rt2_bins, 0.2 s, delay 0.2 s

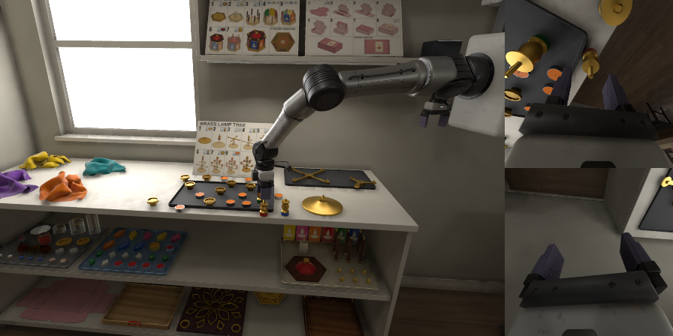R 453 -149 306, 0 0 -100, 1 100 0, 94. L 268 722 96, 0 0 -100, -100 1 0, 52. Base. Camera -707 966 570, 92 -19 -35, -19 -98 1

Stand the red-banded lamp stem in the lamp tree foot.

0 128 128 128 128 128 128 0 127 128 112 127 127 128 113 128 128 128
